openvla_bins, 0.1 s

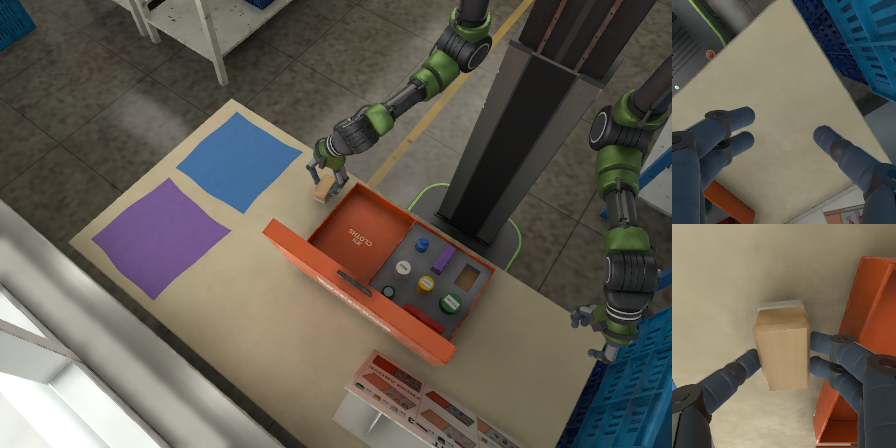R -30 -113 1309, -11 61 79, 87 44 -22, 35, tips 0 -26 145, 12 26 146, -12 26 146. L 561 253 1033, -1 46 89, 18 88 -45, 49, tips 0 34 145, 12 -32 147, -12 -33 147. Base. Camera 1964, 1 -46 -89

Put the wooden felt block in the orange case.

129 124 119 128 128 128 41 128 128 128 128 128 128 128 128 128 128 128 128 128 128 128 100 128 128 128 128 128 128 128 128 128 128 128 128
